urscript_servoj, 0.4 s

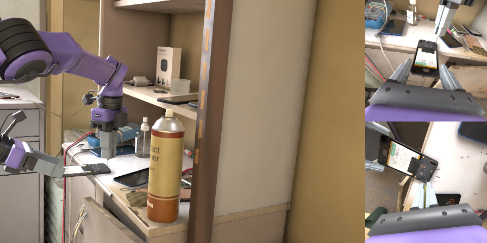R joints 116 -4 52 55 -18 -92 130, 586 17 55, 0 0 -100, 84 54 0, 7. L joints 130 5 42 136 5 95 118, 459 54 17, 91 -5 -41, -5 -100 0, 72. Torso joints 484. Camera 237 -937 350, 50 84 -19, 86 -50 7
servoj([2.0235, -0.0756, 0.9071, 0.9614, -0.3132, -1.6004, 2.2613]) # right
rq_move(237) # right
servoj([2.2655, 0.0900, 0.7363, 2.3775, 0.0827, 1.6529, 2.0662]) # left
rq_move(59) # left
set_torso([0.484])

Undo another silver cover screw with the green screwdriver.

servoj([2.0520, -0.1040, 0.8396, 0.9563, -0.2456, -1.5726, 2.5299]) # right
rq_move(254) # right
servoj([2.2671, 0.0910, 0.7372, 2.3788, 0.0835, 1.6527, 2.0654]) # left
rq_move(67) # left
